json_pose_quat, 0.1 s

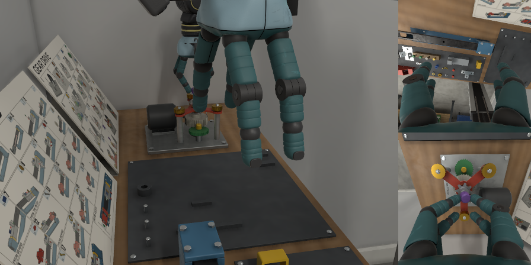R 335 -493 997, 0 0 -100, 99 -14 0, 14, tips 19 -13 129, 19 17 133, -19 18 131, -19 -18 131. L 489 163 1156, 0 0 -100, 0 -100 0, 112, tips 19 66 131, 19 -66 131, -19 -66 131, -19 66 131. Base. Camera 627 473 1286, -28 -88 -39, -95 31 -2
{"right": {"position": [0.335, -0.493, 0.997], "rotation": [0.001, 0.756, 0.654, 0.001], "gripper": 0.014, "thumb": [0.019, -0.013, 0.129], "index": [0.019, 0.017, 0.133], "middle": [-0.019, 0.018, 0.131], "ring": [-0.019, -0.018, 0.131]}, "left": {"position": [0.489, 0.163, 1.156], "rotation": [0.000, -1.000, 0.000, 0.001], "gripper": 0.112, "thumb": [0.019, 0.066, 0.131], "index": [0.019, -0.066, 0.131], "middle": [-0.019, -0.066, 0.131], "ring": [-0.019, 0.066, 0.131]}, "base": [0.000, 0.000, 0.000]}

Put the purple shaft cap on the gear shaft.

{"right": {"position": [0.335, -0.492, 0.995], "gripper": 0.000, "thumb": [0.019, -0.011, 0.129], "index": [0.019, 0.012, 0.131], "middle": [-0.019, 0.018, 0.130]}, "left": {"rotation": [0.000, -1.000, 0.000, 0.002]}}
